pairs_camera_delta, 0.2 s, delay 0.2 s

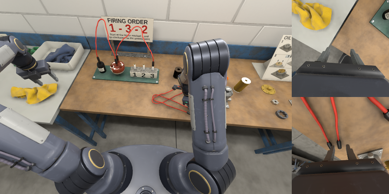R 286 60 760, 36 68 64, 51 -72 48, 37. L -513 -84 644, -6 43 90, 92 -32 21, 66. Base. Head 0 56. Camera 699, 0 -55 -83

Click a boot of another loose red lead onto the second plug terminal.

R: position x=+1 y=+8 z=+15 rotation rx=+0.1 ry=+0.0 rz=+0.0 | L: position x=+0 y=+0 z=+0 | base forward=+0 left=+0 turn_left=+0.0
